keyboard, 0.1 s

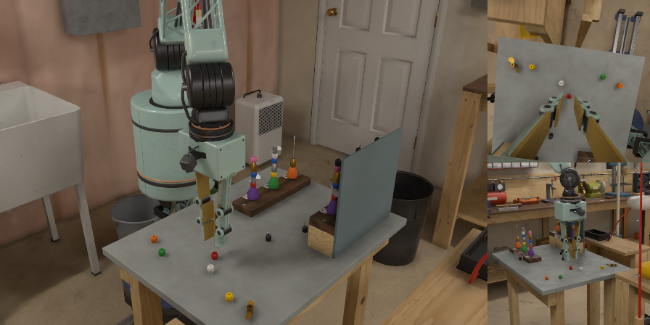R -61 611 922, 1 100 1, -72 -1 69, 29. Camera 682, 0 43 90, 100 -1 0

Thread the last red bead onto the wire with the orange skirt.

> a1
